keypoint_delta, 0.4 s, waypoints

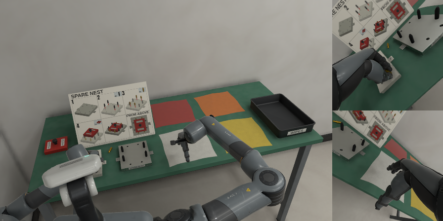R 38 858 887, 0 100 0, -19 0 98, 96, tips 17 -13 122, 29 106 123, 6 107 125, -18 107 121. L -384 921 856, 0 100 0, 3 0 -100, 2, tips 16 -37 124, 24 -57 125, 6 -55 124, -13 -40 59. Base. Camera 1778, -3 58 82, 100 6 0

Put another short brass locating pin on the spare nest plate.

R500500500 L500494500500500505500500496t502489497i499506498m500503498r500498498
